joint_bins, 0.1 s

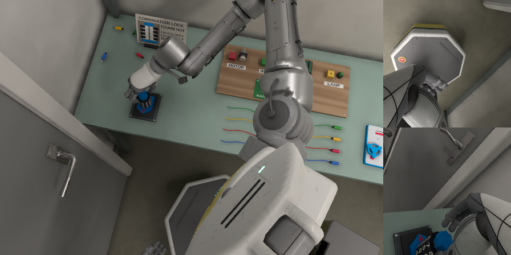R joints 56 78 -97 122 29 -12 35, 521 -239 902, 12 8 -99, 49 86 13, 43, tips 14 21 134, 25 80 135, 7 80 135, -11 43 71. L joints -23 34 -15 89 -95 78 -108, 217 181 728, -13 -99 2, 16 -1 99, 104, tips 9 10 133, 25 -112 135, 6 -113 135, -11 -113 131. Torso joints 794. Base. Camera 162 35 1920, 14 -25 -96, -85 -52 1

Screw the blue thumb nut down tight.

157 120 93 122 136 149 112 105 128 128 128 128 128 128 128 128 128 128 128 128 128 128 128 128 128 128 128 255 128 128 128 128 128 128 128 128 128 128 128 128 128 128 128 128
